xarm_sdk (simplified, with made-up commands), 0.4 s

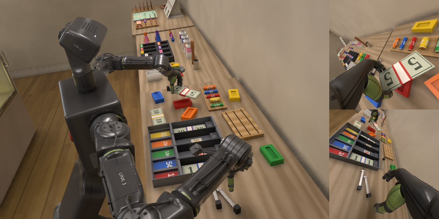R 353 -342 183, 0 0 -100, 63 78 0, 77, tips 15 1 124, 24 92 126, 6 93 125, -10 41 66, -22 39 59. L 486 418 104, -4 4 -100, -78 -63 1, 59, tips 14 -11 125, 24 -85 125, 6 -85 125, -10 -43 56, -22 -42 51. Base. Camera -1 -879 847, 25 81 -53, 92 -37 -12
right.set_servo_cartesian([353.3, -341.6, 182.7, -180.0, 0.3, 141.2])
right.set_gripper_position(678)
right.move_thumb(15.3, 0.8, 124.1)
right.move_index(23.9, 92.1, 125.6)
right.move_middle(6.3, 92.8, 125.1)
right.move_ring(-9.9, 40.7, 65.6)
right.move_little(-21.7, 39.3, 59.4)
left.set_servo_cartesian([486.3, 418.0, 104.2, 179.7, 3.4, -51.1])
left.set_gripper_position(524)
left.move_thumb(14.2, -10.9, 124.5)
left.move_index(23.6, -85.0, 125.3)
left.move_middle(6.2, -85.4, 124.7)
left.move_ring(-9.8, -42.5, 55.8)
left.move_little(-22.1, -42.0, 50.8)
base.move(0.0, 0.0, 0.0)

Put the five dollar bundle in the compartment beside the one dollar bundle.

right.set_servo_cartesian([353.2, -341.6, 182.6, -180.0, 0.4, 141.2])
right.set_gripper_position(677)
right.move_thumb(15.2, 0.9, 124.1)
right.move_middle(6.4, 92.6, 125.1)
right.move_ring(-9.9, 40.7, 65.8)
right.move_little(-21.4, 39.3, 58.7)
left.set_servo_cartesian([478.4, 361.9, 107.6, 179.7, 5.2, -68.9])
left.set_gripper_position(391)
left.move_thumb(18.3, -60.9, 107.6)
left.move_index(21.6, -56.7, 120.2)
left.move_middle(5.6, -59.1, 118.6)
left.move_ring(-9.9, -42.0, 55.9)
left.move_little(-21.9, -42.2, 50.9)
